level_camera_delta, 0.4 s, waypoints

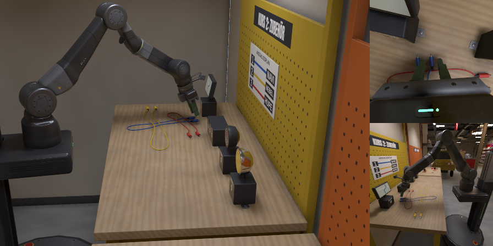R 50 693 1902, 32 94 13, 39 0 -92, 30. Base. Camera 744, 0 37 93, 100 -1 0

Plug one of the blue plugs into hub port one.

R499536500 B500500500
